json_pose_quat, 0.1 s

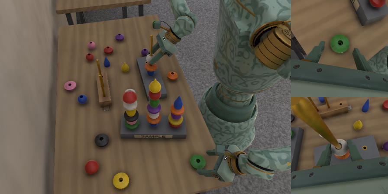R 464 8 138, 67 11 -74, 16 -99 -1, 41. L 300 460 42, 51 -37 -77, -59 -81 0, 74. Base. Camera 529 777 826, -3 -62 -78, -100 6 0
{"right": {"position": [0.464, 0.008, 0.138], "rotation": [0.032, -0.929, -0.073, -0.362], "gripper": 0.041}, "left": {"position": [0.300, 0.460, 0.042], "rotation": [0.103, 0.895, -0.293, 0.320], "gripper": 0.074}, "base": [0.000, 0.000, 0.000]}

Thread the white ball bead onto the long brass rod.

{"right": {"position": [0.463, 0.008, 0.123], "rotation": [0.032, -0.929, -0.073, -0.361], "gripper": 0.038}}
